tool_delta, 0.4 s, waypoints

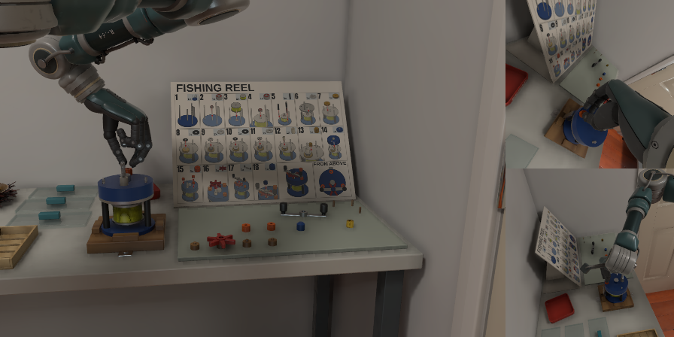R -235 218 887, 0 100 0, 98 0 21, 4, tips 15 38 124, 21 57 125, 4 56 125, -10 40 66, -21 39 59. Base. Camera 361, 0 26 97, 100 -1 0

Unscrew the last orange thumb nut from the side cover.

R499502497499500617499t500501500i500500500m500500500r500500500l500500499 B500500500
